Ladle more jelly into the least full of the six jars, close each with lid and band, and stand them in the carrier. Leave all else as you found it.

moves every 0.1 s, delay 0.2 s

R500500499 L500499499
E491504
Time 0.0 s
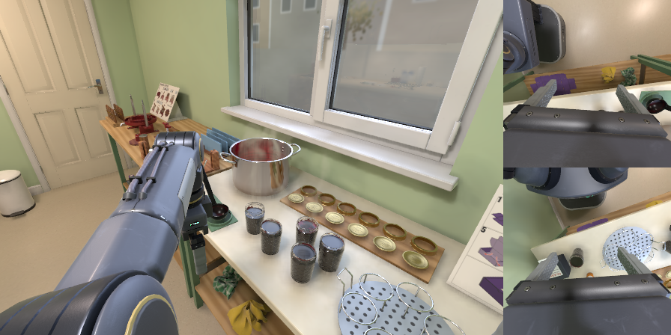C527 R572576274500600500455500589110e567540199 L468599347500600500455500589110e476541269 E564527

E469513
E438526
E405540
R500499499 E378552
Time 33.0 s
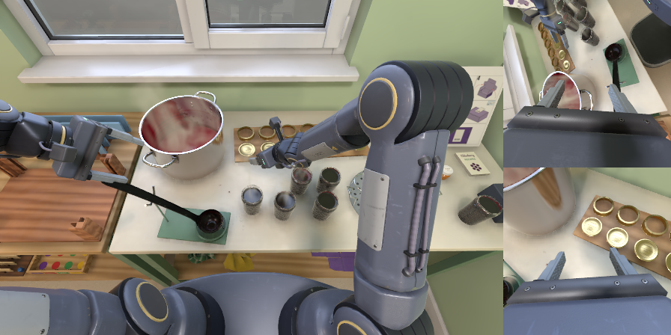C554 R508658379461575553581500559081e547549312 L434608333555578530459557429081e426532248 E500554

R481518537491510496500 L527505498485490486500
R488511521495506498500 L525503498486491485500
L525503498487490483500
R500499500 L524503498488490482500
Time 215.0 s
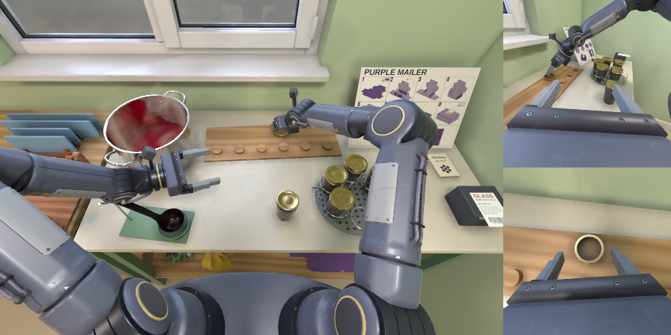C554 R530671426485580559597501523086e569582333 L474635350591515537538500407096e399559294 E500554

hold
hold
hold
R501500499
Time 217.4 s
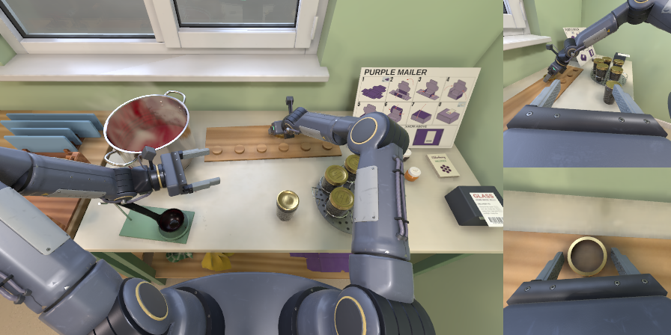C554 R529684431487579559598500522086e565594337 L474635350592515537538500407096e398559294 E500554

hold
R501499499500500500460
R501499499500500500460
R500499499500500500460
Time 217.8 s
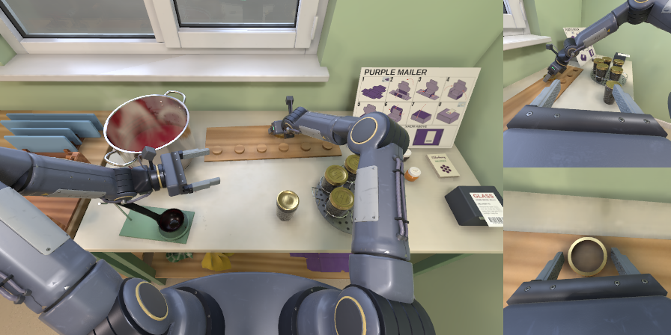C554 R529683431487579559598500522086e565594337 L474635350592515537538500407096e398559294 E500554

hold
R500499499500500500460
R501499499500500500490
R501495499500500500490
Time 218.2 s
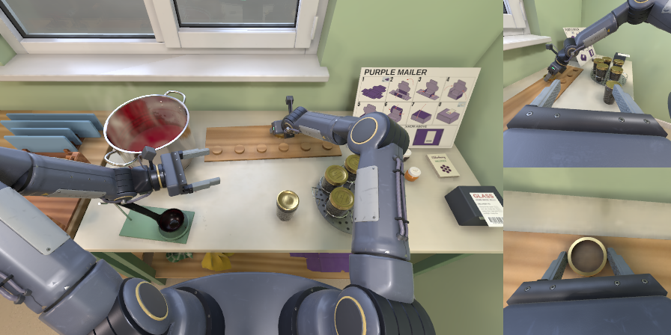C554 R529683431487580559598500522073e565594337 L474635350592515537538500407096e398559294 E500554

R500488499500500500490
R500482493500497500500
R499480482500491500500
R499479468500483501500
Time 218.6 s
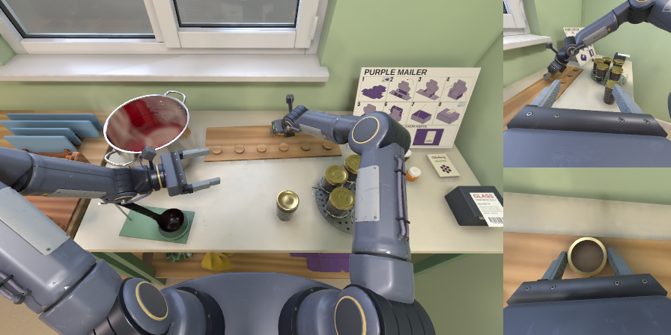C554 R529681431487580559598500522073e566593337 L474635350592515537538500407096e398559294 E500554

R499477456500476501500
R498474448500472500500
R497474442500470500500
R497475440500469500500
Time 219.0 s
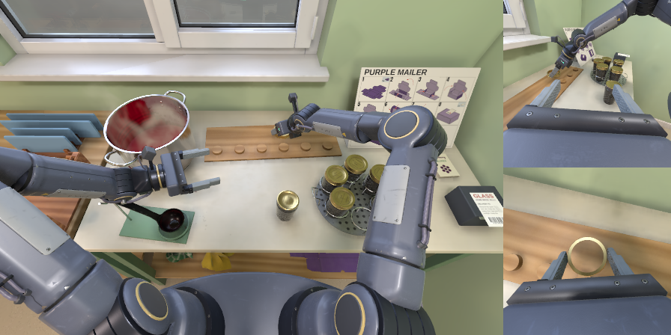C554 R529674422477580556592500538073e580584331 L474635350592515537538500407096e398559294 E500554

R497476439500469501500e547508469
R498478438499469501500
R498479436499468501500
R499482437500469500500
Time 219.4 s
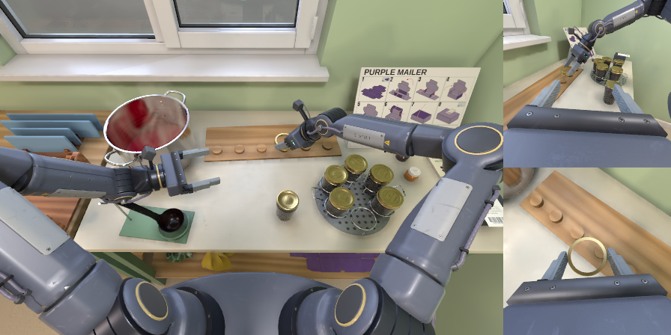C554 R528662395454580539563499577073e602583318 L474635350592515537538500407096e398559294 E500554

R499484436500469500500
R499487436499470500500
R500490434499469500500
R501495438499471501500
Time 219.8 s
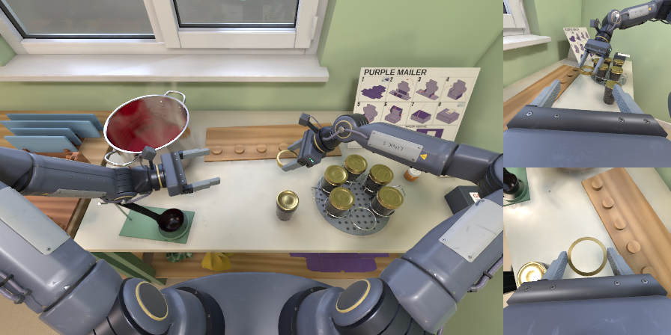C554 R527654368442580515523499597073e615587306 L473635350592515537538500407096e398559294 E500554

R501501449499476501500
R501502464499483500500
R500501484
hold
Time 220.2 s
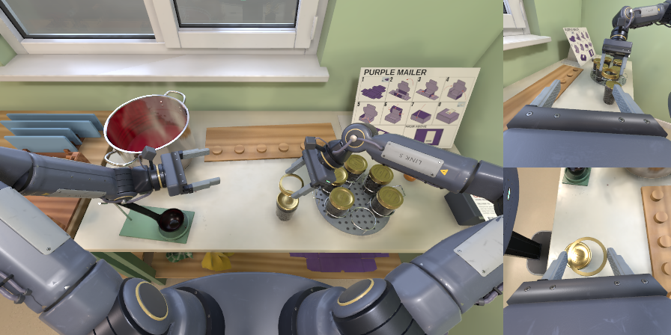C554 R528652343440580490482499598073e621591299 L473635350592515537538500407096e398559294 E500554

R500500499
hold
R498504498
R494511497
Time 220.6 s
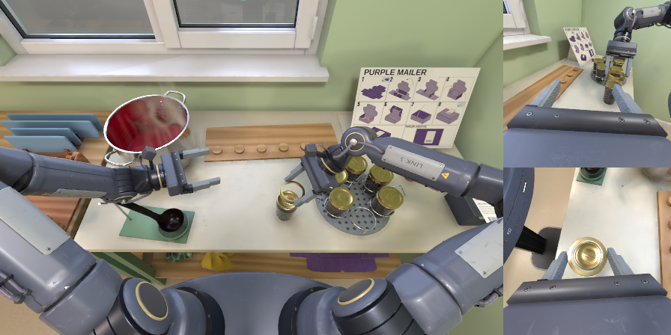C554 R528653339441580485476500597073e622591298 L474635350592515537538500407096e398559294 E500554

R493515498500499500500
R497515498
R499515499
R500520499
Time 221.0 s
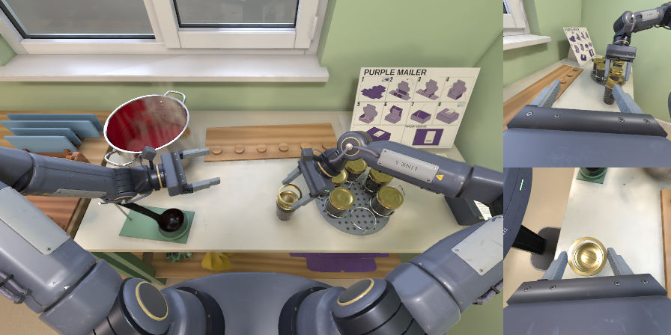C554 R526657339441580485475500597073e621593300 L474635350592515537538500407096e398559294 E500554

R500518499
hold
hold
hold
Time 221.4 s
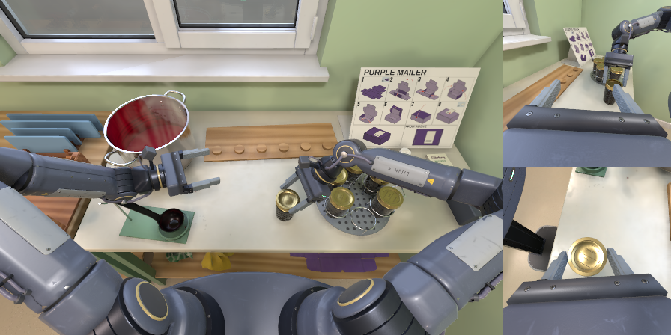C554 R526663339441579485475500597073e621597301 L474635350592515537538500407096e398559294 E500554

hold
hold
hold
hold
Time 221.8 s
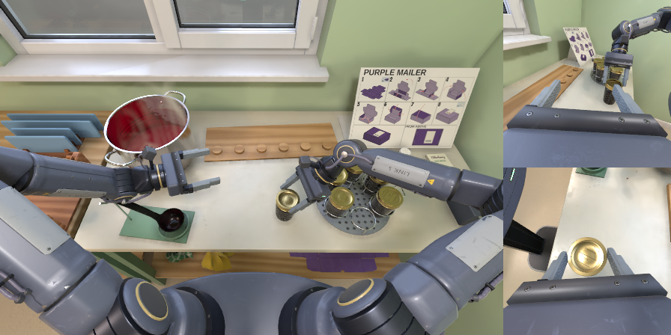C554 R526663339441579485475500597073e621598302 L474635351592515537538500407096e398559295 E500554

hold
hold
R500506499500500499513
hold
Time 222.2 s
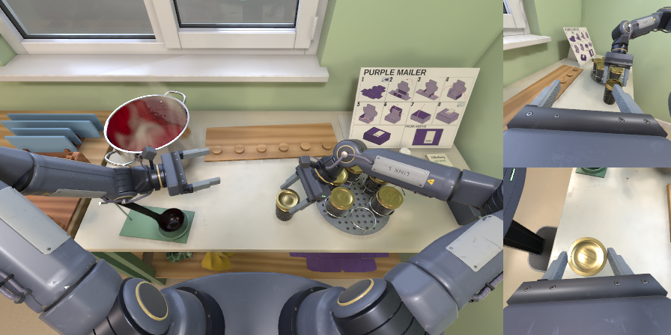C554 R526663339441579485475500597073e621598302 L474635351592515537538500407096e398559295 E500554

hold
hold
R500499499
R501497498502494496500
